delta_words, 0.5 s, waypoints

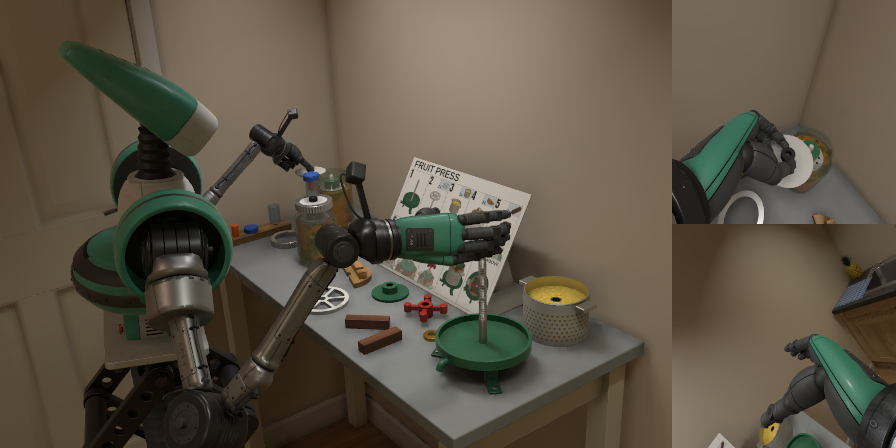R 168 408 1033, 60 15 79, 80 -7 -59, 96, tips 15 -12 123, 21 106 124, 4 106 125, -13 107 122, -28 104 102. L -131 612 2036, 64 74 21, 31 0 -95, 9, tips 15 -30 124, 16 -62 125, 7 -45 63, -11 -42 56, -22 -42 51. Base. Camera 820, -3 36 93, 100 8 0

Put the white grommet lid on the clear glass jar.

R right 0 L right 11 down 1 away 25 cw 4 close 9t501490498i501510497m500499499r500500500l500500499 B500500500
